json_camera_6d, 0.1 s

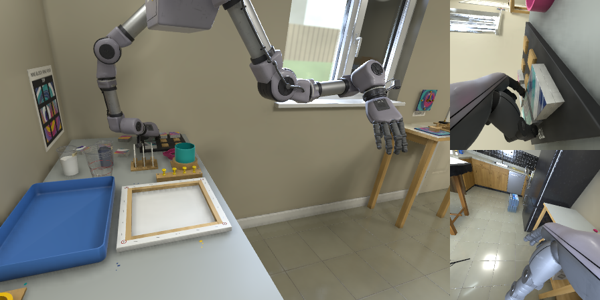R 511 -26 748, 24 89 38, -9 41 -91, 96, tips 15 -12 123, 26 105 124, 5 106 125, -16 106 122, -40 102 103. L -401 -60 1280, -42 30 86, -83 26 -49, 35, tips 15 -12 124, 23 -79 126, 5 -45 63, -12 -43 56, -28 -40 51. Base. Camera 474, 6 -93 -37
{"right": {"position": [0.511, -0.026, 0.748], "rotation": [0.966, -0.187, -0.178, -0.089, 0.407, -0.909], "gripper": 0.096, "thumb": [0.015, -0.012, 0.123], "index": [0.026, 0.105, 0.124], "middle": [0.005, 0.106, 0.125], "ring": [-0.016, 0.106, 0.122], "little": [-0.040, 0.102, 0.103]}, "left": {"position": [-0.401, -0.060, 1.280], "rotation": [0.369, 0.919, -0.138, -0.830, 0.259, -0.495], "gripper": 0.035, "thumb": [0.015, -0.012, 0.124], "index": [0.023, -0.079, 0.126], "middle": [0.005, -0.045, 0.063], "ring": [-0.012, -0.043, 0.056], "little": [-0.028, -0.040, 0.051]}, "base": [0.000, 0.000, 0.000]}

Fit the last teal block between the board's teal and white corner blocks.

{"right": {"position": [0.511, -0.026, 0.748], "rotation": [0.966, -0.187, -0.178, -0.089, 0.407, -0.909], "gripper": 0.096, "thumb": [0.015, -0.012, 0.123], "index": [0.026, 0.105, 0.124], "middle": [0.005, 0.106, 0.125], "ring": [-0.016, 0.106, 0.122], "little": [-0.040, 0.102, 0.103]}, "left": {"position": [-0.401, -0.060, 1.280], "rotation": [0.368, 0.919, -0.139, -0.830, 0.257, -0.495], "gripper": 0.036, "thumb": [0.015, -0.011, 0.124], "index": [0.023, -0.080, 0.126], "middle": [0.005, -0.044, 0.063], "ring": [-0.012, -0.043, 0.056], "little": [-0.027, -0.039, 0.051]}, "base": [0.000, 0.000, 0.000]}
